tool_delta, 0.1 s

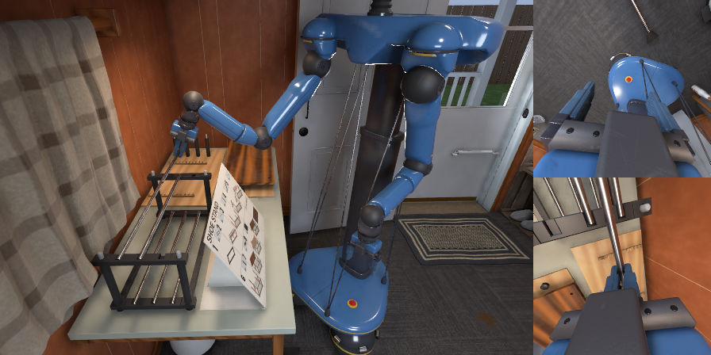R -354 513 1083, -38 92 1, -92 -38 0, 11. L 348 836 802, 0 100 0, -68 0 73, 94. Base. Camera 1549, 0 50 86, 100 1 0

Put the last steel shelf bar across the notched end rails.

R552489498501501499489 L500500500 B500500500
